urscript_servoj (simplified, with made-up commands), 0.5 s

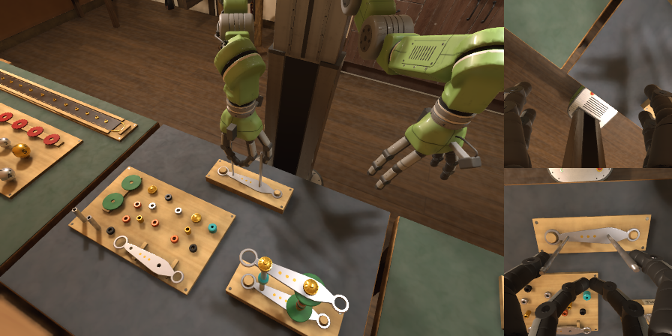R joints -29 1 53 58 123 145 63, 481 28 1010, 0 0 -100, 3 100 0, 92, tips 18 -52 147, 18 56 147, -18 8 146, -18 -6 147. L joints 30 -23 88 51 112 158 -152, 421 395 1081, 0 0 -100, 59 -81 0, 126, tips 18 74 147, 18 -74 147, -18 -74 147, -18 74 147. Torso joints 836. Base. Camera 900 250 1540, -58 -27 -77, -43 90 1
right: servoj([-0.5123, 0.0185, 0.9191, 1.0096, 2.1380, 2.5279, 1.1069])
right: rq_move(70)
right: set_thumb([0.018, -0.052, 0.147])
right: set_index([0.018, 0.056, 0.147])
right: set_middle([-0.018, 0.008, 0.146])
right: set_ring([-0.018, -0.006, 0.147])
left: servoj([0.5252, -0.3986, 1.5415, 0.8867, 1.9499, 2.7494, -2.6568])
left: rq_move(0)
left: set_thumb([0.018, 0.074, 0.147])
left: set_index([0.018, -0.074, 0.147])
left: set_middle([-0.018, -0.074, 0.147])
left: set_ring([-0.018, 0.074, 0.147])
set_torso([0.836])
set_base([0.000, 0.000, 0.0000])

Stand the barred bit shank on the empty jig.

right: servoj([-0.5135, 0.0173, 0.9174, 1.0111, 2.1378, 2.5256, 1.1092])
right: rq_move(34)
right: set_thumb([0.018, -0.062, 0.147])
right: set_index([0.018, 0.067, 0.146])
right: set_middle([-0.018, 0.027, 0.146])
right: set_ring([-0.018, -0.025, 0.147])
left: servoj([0.5254, -0.4004, 1.5435, 0.8871, 1.9494, 2.7500, -2.6576])
set_base([0.000, 0.000, 0.0001])
